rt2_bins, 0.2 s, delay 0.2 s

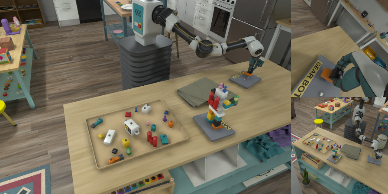R 482 -627 93, -1 3 -100, 99 10 0, 25, tips 16 26 124, 25 65 125, 6 66 125, -10 43 56, -22 42 51. Base. Camera -834 -1294 833, 42 67 -62, 85 -53 -1

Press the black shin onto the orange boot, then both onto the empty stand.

0 127 128 123 128 127 125 229 128 128 128 128 128 128 128 128 128 128 128 128 128 128 128 128 128 128
